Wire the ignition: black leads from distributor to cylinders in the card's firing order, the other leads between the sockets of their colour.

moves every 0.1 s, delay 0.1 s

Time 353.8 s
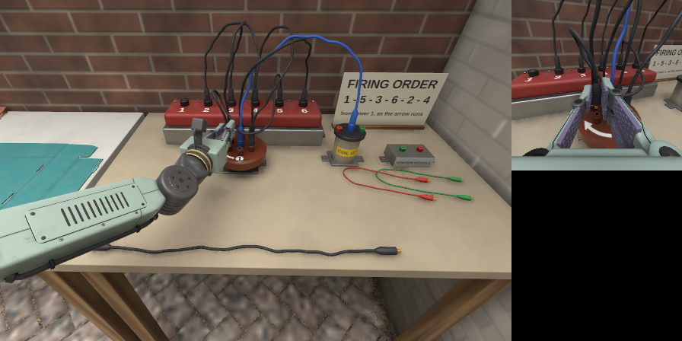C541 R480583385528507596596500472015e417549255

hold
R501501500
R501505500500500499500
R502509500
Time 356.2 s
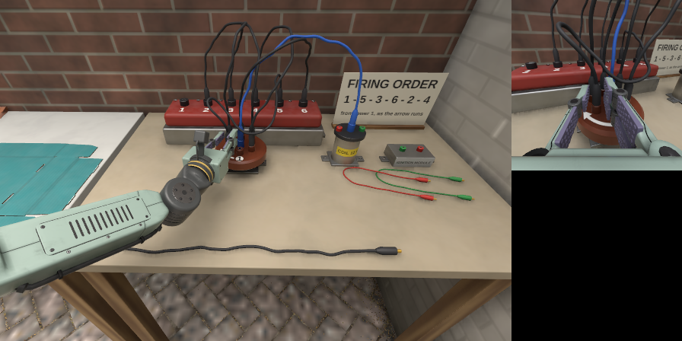C541 R480589383527507596596500473024e415555255

R490492475492509501500
R488491478487513502500
R485491480486515504500
R482491481486517506500
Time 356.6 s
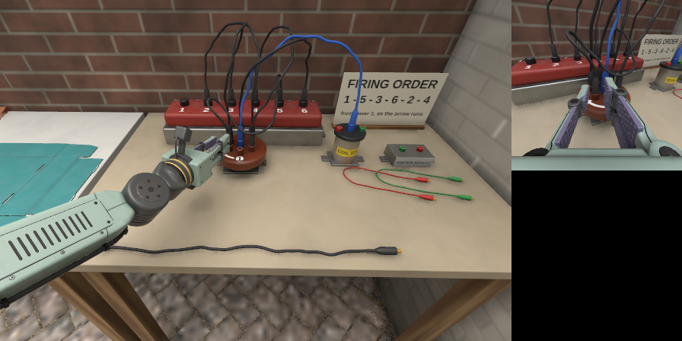C541 R475585373539520590592498461024e416551240

R478491480486518507500
R475491477487518509500
R472491474487519512500e504492494
R469491470488520516500e503492500
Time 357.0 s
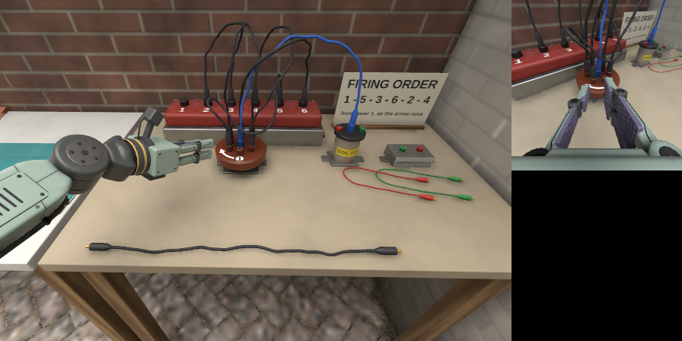C541 R466582364556541572580498439024e417551231

R465492467488521521500e501495504
R461496465489521525500e499499507
R461501464490519527500e499500507
R462504465491517529500e500499505
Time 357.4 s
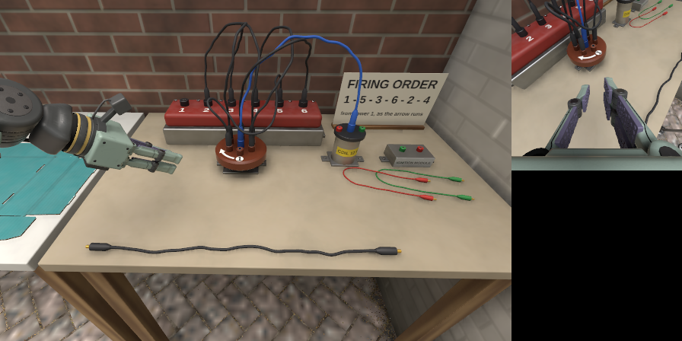C541 R451579349556569546558508419024e417549231

R462507464491516531500e501497502
R460510464490516531500e501497500
R460513465489515531500e500500499
R459517466488516530500e500500500
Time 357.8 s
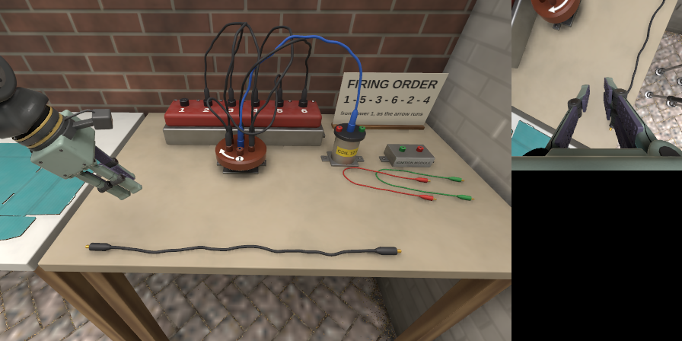C541 R435582334528592526532516407024e417549231

R460521469486517529500e503493499
R468523477486516524500e504490502
R482523487488514517500
R491517494492510510500
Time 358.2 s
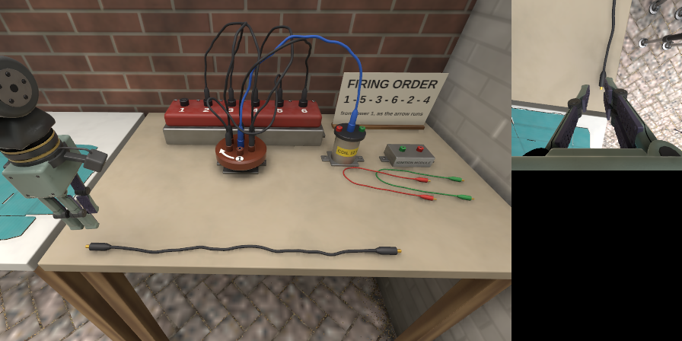C541 R420591322496600505506505400024e418547230

R497508499496505505500
hold
hold
hold
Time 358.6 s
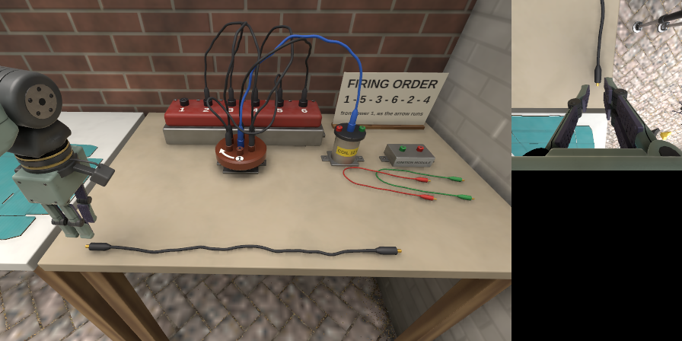C541 R419594322489599500499500400024e418546232

R504510499500500499500
R507521498500501498500
R506526498
R504525499500501499500
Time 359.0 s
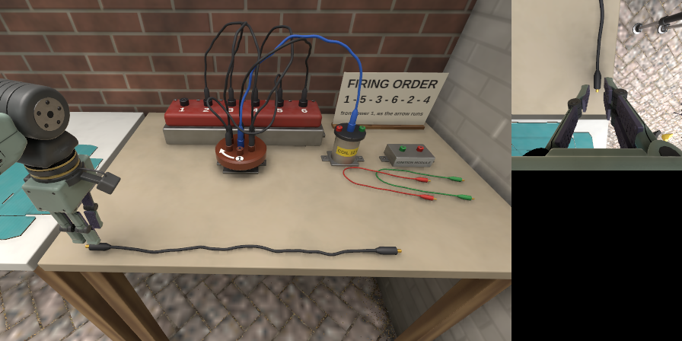C541 R421600321491600500498500400024e418548232

R502522499
R501520500
R500514500
R500509500
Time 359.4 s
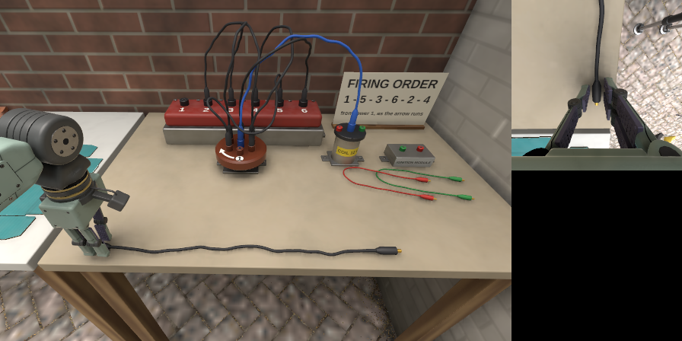C541 R421609321491600500497500400024e416552231

R500505500
hold
R500502500500500500476
hold
hold
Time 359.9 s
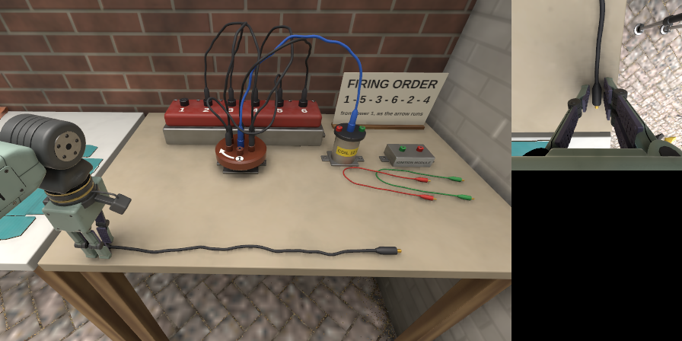C541 R421610321492600500497500400023e416553231

hold
hold
hold
hold
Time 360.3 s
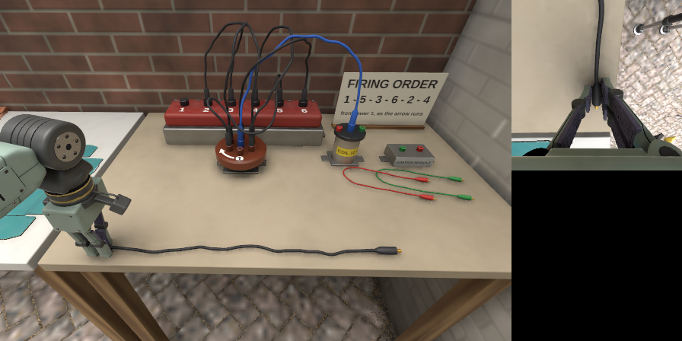C541 R421610321492600500497499400015e416553231

hold
hold
hold
R500490500502505500500
R500477499503510499500
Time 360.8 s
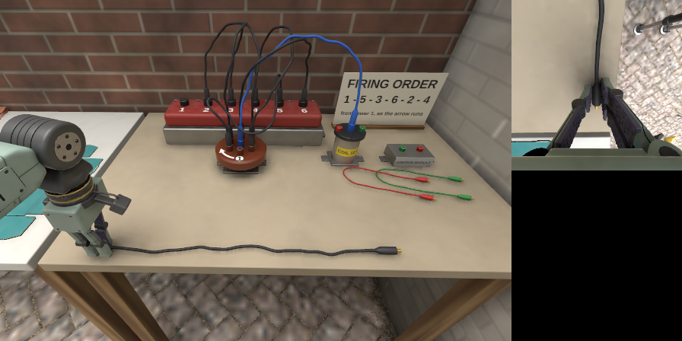C541 R421610321492600500497499400014e416553231

R502462497506519494500
R504454498509525486500
R505455503510523477500
R507461509507518470500e492517516
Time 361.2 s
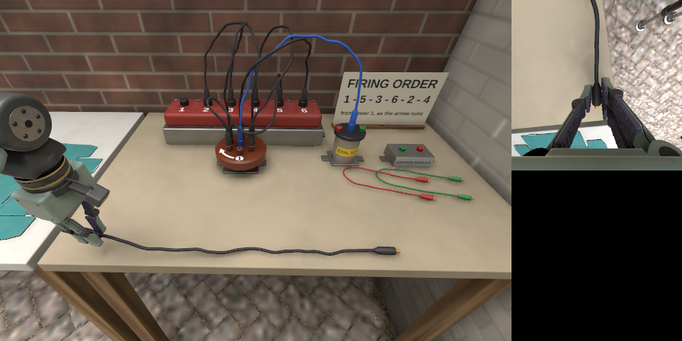C541 R422596320502600510473510404014e416555226

R510468516502513465500e493507529
R512471522498508463500e493506542
R512475527495503463500e493513550
R512480531493500463500e495520551
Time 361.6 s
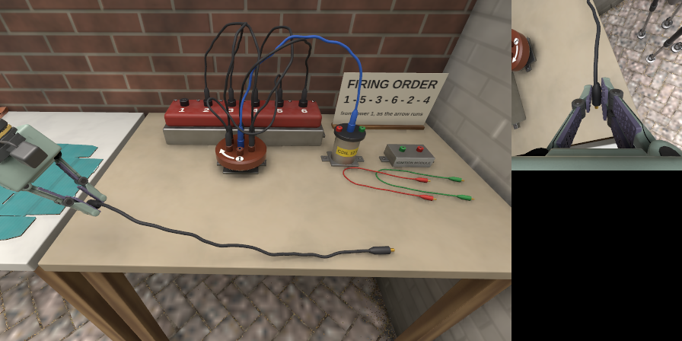C541 R426582326550586510465531411014e413560237

R513483537491497463500
R515485544490493464500
R516487551491488466500
R517489559493482468500e502529528
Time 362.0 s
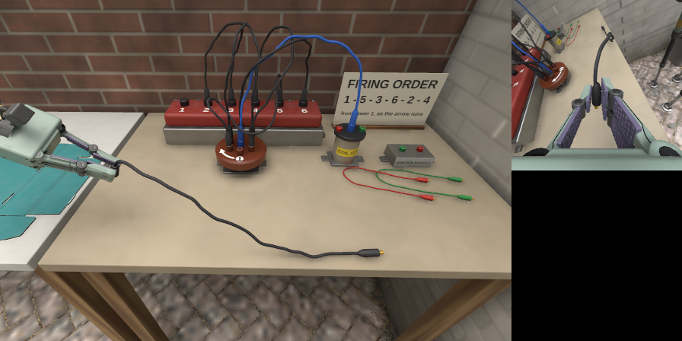C541 R431574341586551505486534407014e412569258

R517491564495477473500e501525514
R516493565497473480500e499523501
R514495566499469486500e498518493
R512496567500467490500e498513490
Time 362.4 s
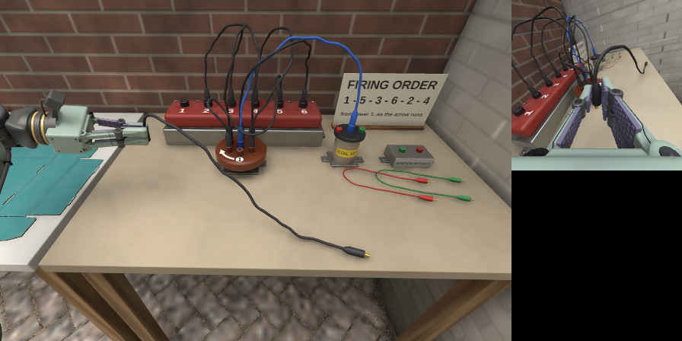C541 R438570366594517530525525407014e413580266

R510497563500467492500e498507489
R508499559500467493500e498502493
R505501557500467493500e499499497
R503501554500468492500e500493503
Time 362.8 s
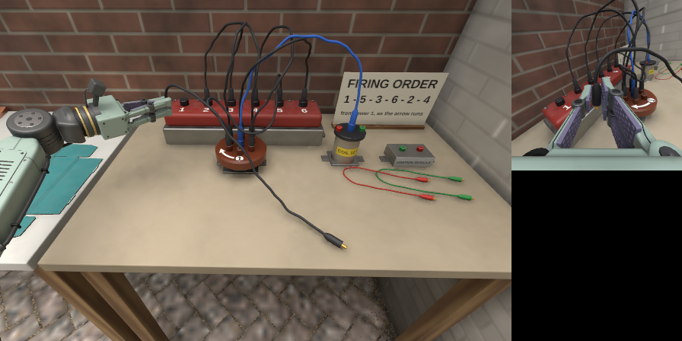C541 R442567393572506569567520428014e412582264

R502501549499469493500e502481507
R501504546498469494500e505464514
R501506543497469494500e513440524
R501505541495469493500e524425532
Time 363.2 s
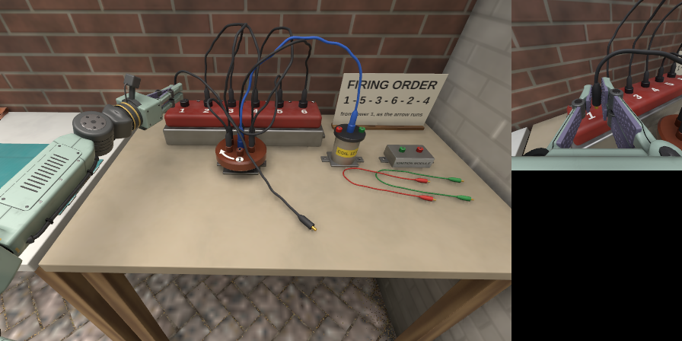C541 R443569415536502593593511464014e413576268

R499504533495472494500e532427535
R497505525495476495500e532445533
R497503515497483497500e523469524
R498502509498489498500e514485515
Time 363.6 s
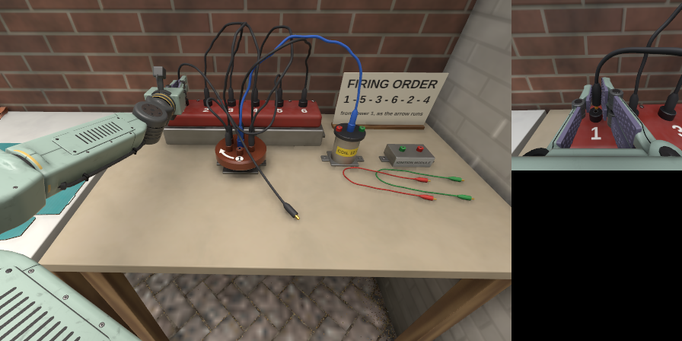C541 R443571429499506600600501501014e424550281

R499501504499494499500e507494507
hold
hold
hold
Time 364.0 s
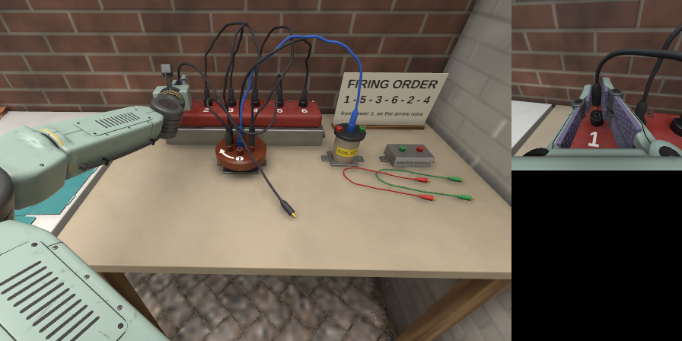C541 R442572431488508599599500512014e427547285

hold
R501505500501500500500
R501510500
R501511500501500500500
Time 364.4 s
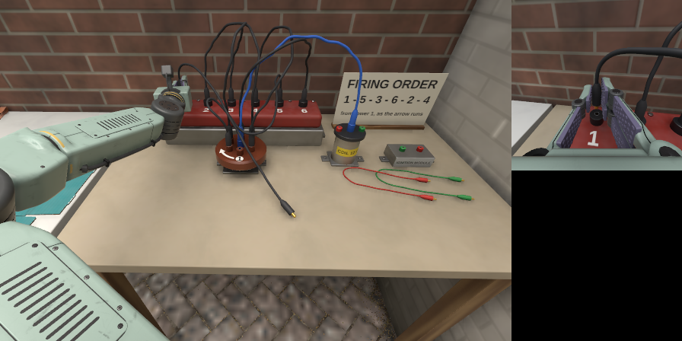C541 R443573431488507599599500512014e427547286

R501509500
R500510500
R500512500
R500516501498500499500
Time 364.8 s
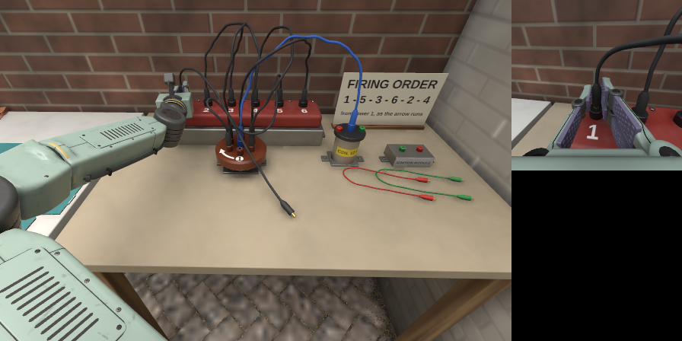C541 R443576432488506599599500512014e426552286

R500520502496500499500
R500519502495501499500
R500517502
R500510501497500499500
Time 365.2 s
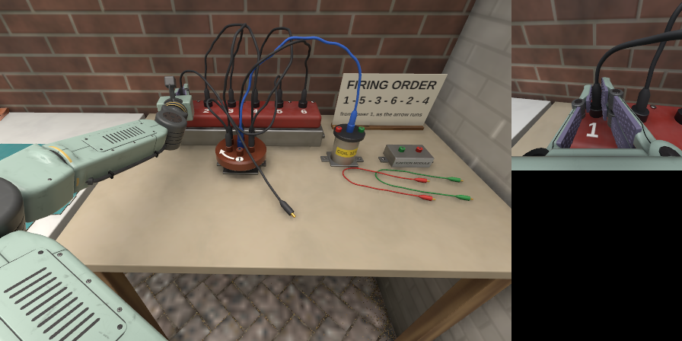C541 R443578432489506599599500512014e425554287

R500504501499500499500
R500502500500500499500
hold
hold
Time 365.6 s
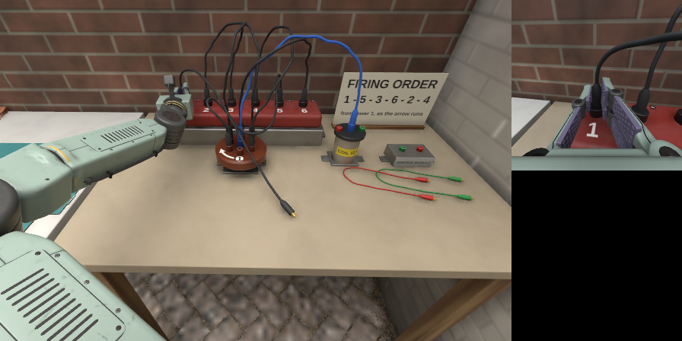C541 R443577431488506599599499512014e425553286

R500512502497500500500
R500520502495500499500
R500522502495500499500
R500521502
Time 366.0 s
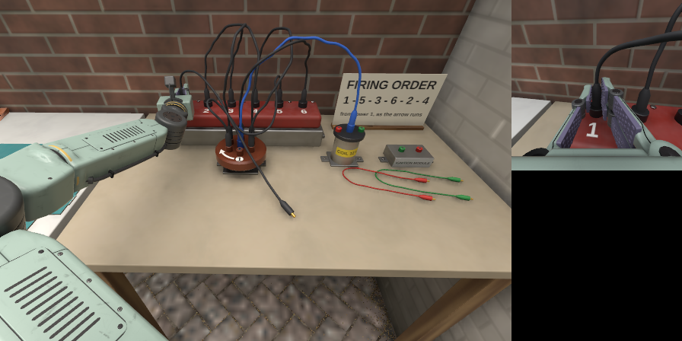C541 R443578432488506599599500512014e425553288

R500508501498501499500
R500500500500501500500
R500498500
R500497500
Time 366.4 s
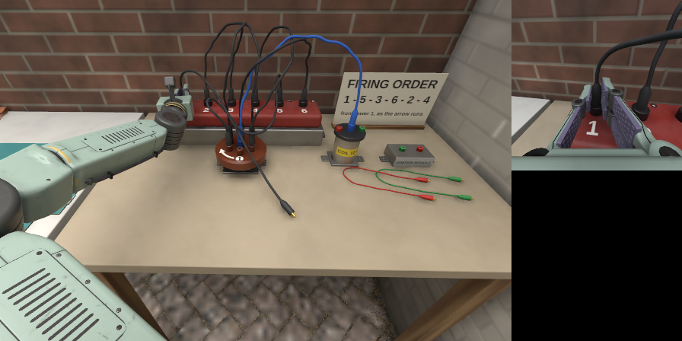C541 R443578432488506599599499512014e425553286

hold
R500497500501500500500
hold
hold
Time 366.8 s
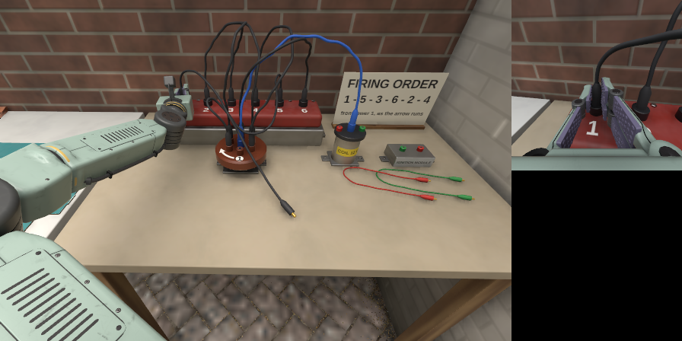C541 R443578431489507599599499511014e425553286

R500497500501500500510
R500497500501500500509
hold
hold
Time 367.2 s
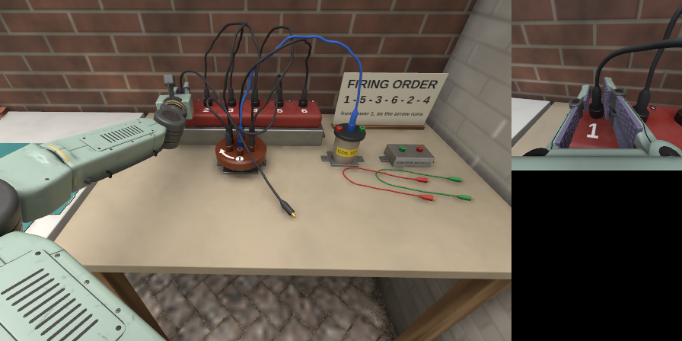C541 R443577432489506599599499511021e425553286

R500502498
R502499488
R503496475499499499500
R507495459498495496500e491489471
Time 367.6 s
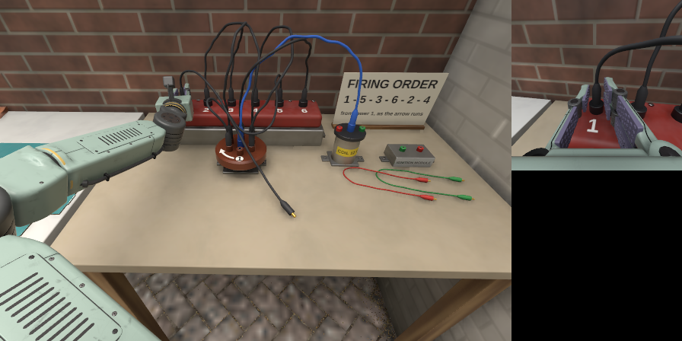C541 R443577428488506599599499512024e424553284

R511496449496490493500e486500467
R518501445493489491500e485508469
R523503445490489489500e488509476
R529506447488491487500e494503483
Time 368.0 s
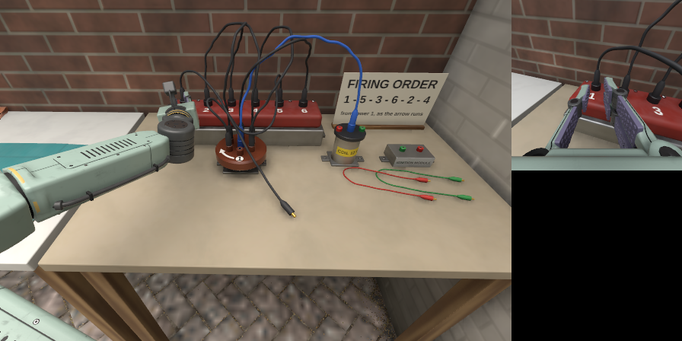C541 R449576407477515596596490525024e420551272

R533507451487493487500e496504490
R538507453484496487500e500496493
R540507456483498487500e501496499
R544505457481500487500e502497505
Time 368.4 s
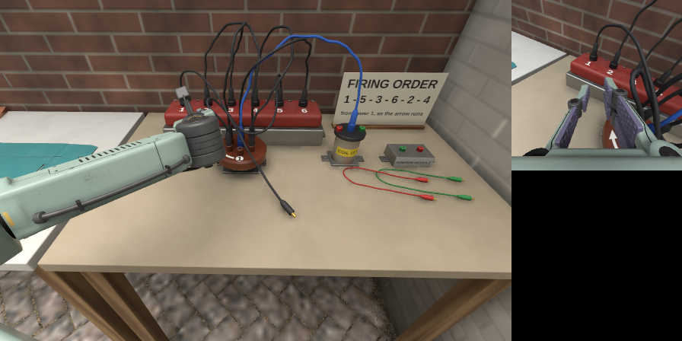C541 R463578386474538589591478536024e418552266

R546505460479502488500e505493510
R549505461476503488500e508493518
R550505462475503489500e510500529
R551506464473504490500
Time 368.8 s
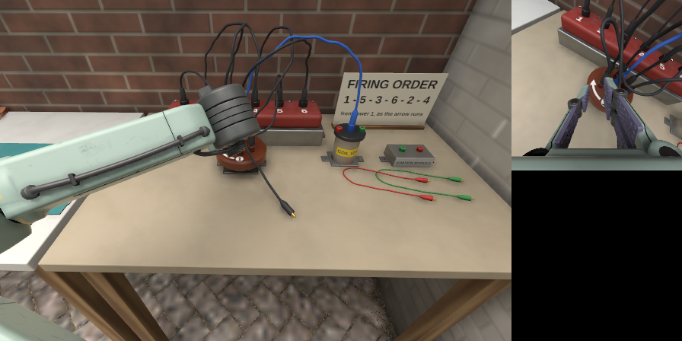C541 R482580369485566573587474541024e419550269

R552507465471505491500
R553509467469505492500
R551513470466504493500e529491546
R545519477465504494500e532496546
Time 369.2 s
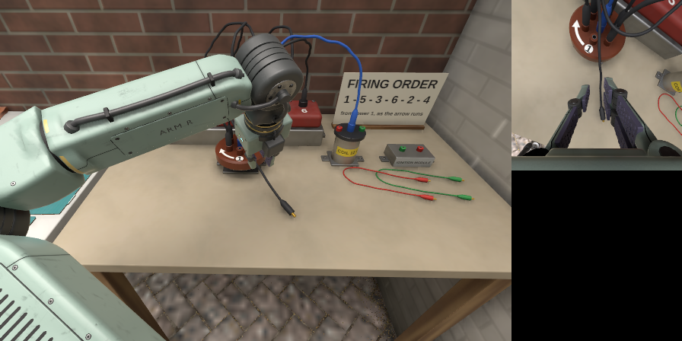C541 R504584355498592540587482545024e427548285

R538523482466503495500
R525522490472502497500
R513517496480501498500
R504510499489500499500
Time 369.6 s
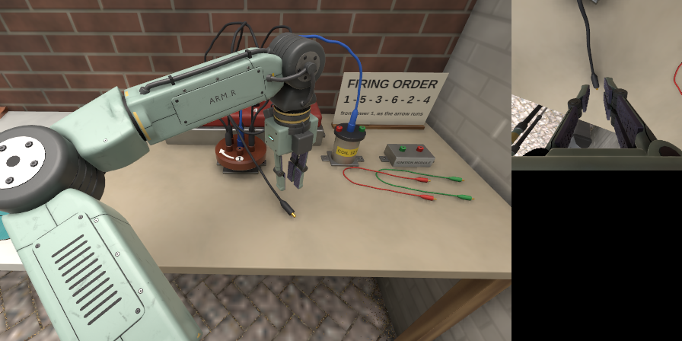C541 R517592349505600497588497547024e438549302

R501504500496500500500
hold
hold
R498509499504494502500e496495494
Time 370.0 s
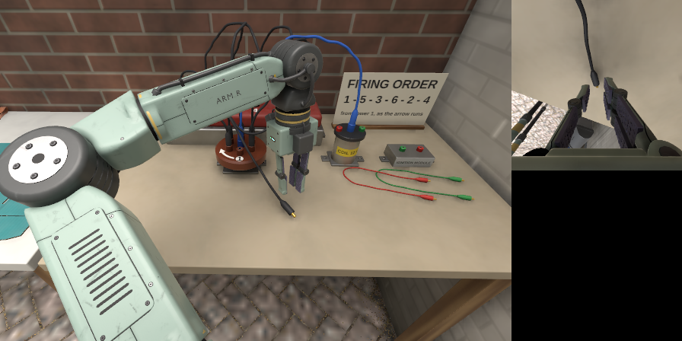C541 R518594349505599490588500547024e441552306

R497519498507487504500e494494491
R497524498507485505500e494494491
R498524499506488504500
R498522500504493502500
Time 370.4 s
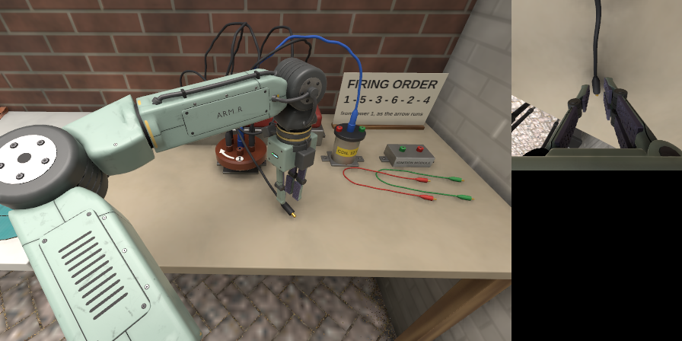C541 R517602348500600499579500561024e439550304

R499519500
R500515500500499500500
R500509500
R500504500
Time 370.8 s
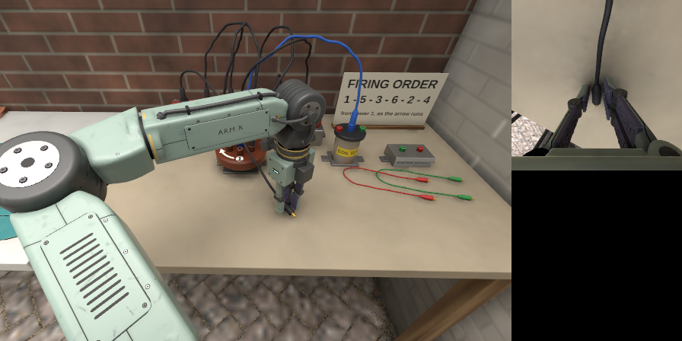C541 R517609348499600501576500564024e438552304

R500502500
hold
hold
R500500500500500500476
hold
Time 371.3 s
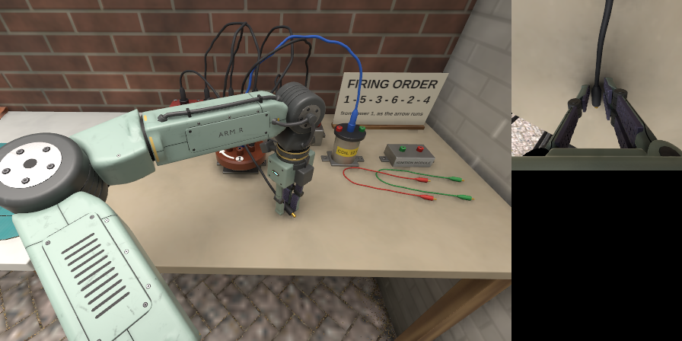C541 R517610348499600501577500564024e438553304

hold
hold
hold
hold
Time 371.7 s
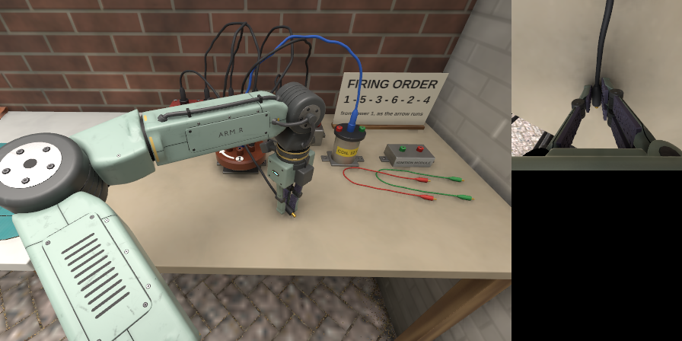C541 R517610348499600501576500564015e438553304

hold
hold
hold
hold
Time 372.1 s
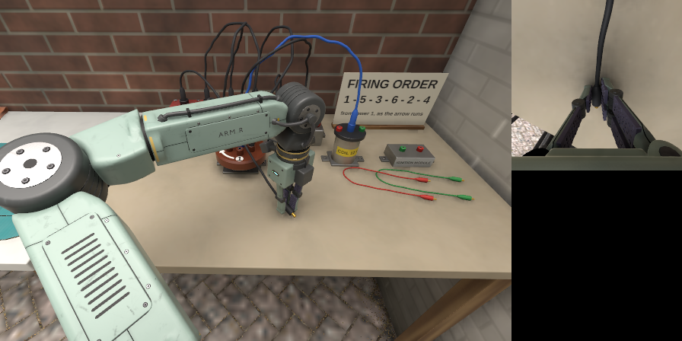C541 R517610348499600501576500564014e438553304

R499489499503498498500e494494491
R496477500508496495500e487491481
R488469505517491491500e475494466
R479466513526487489500e466499452
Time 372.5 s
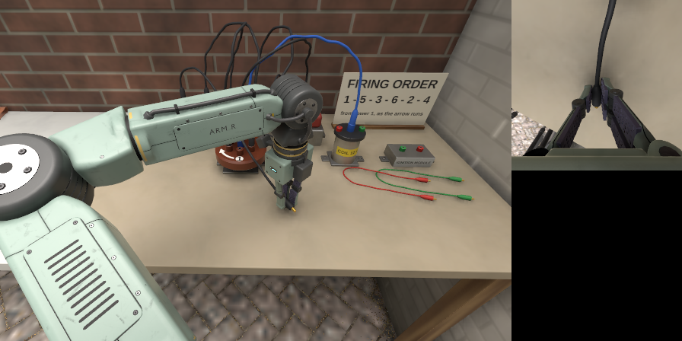C541 R515604348503599510573491567014e436551300

R469469523531485491500e467502448
R461473532533486496500e473504452
R455478538534488503500e480503459
R452481540534491509500e486502467
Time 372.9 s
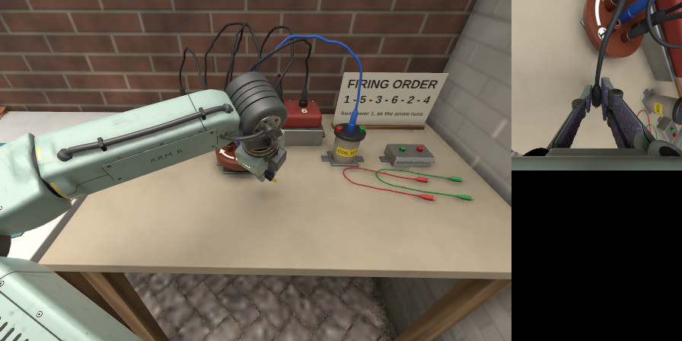C541 R501592359506584553557453567014e423551280

R452482537532495516500e490502474
R455483532530500521500e492503477
R466484522526507524500e492505476
R477485513522513527500e491506473
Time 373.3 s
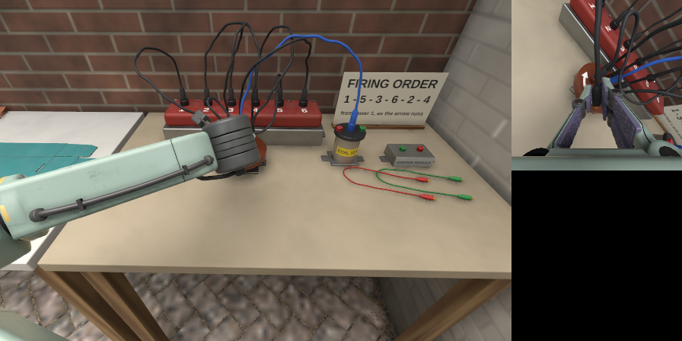C541 R482584373488552585568442545014e418552268

R489488505518518527500e491508470
R499491501514522527500
R507494499511526525500
R512498499508528522500
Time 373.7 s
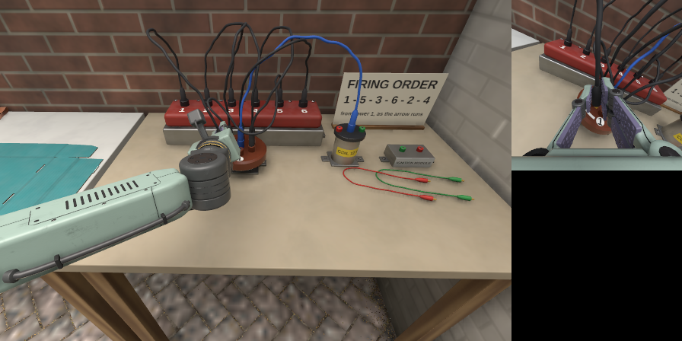C541 R479579375499526597594467510014e415555256

R514501502505530520500
R514504505503529518500
R512507511501522513500
R510508515500514507500
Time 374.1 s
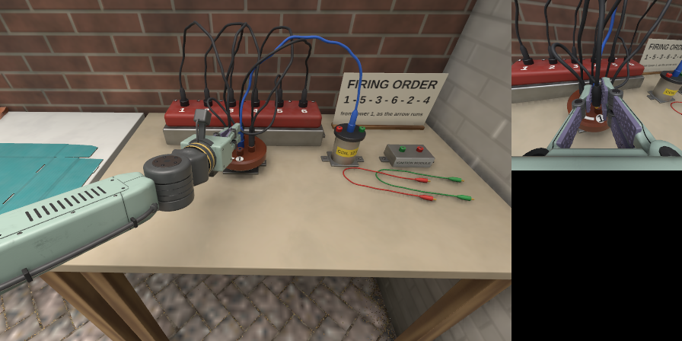C541 R485580377532523592595496468014e415551246

R509507516
R506505513500502501500
R503503507
hold
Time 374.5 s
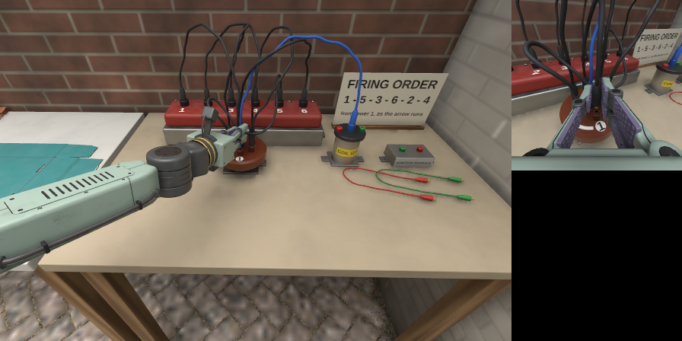C541 R488583382539525589592500460014e416549253

hold
R500500500
R500501500
R501505500
